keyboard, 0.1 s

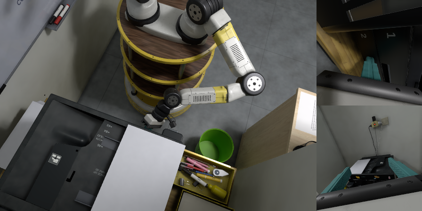R -204 571 663, 0 13 -99, -100 4 0, 110. L -26 1152 288, -55 59 -59, -57 -78 -25, 0. Camera 1204, 5 93 37, 100 -6 0

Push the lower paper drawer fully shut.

-
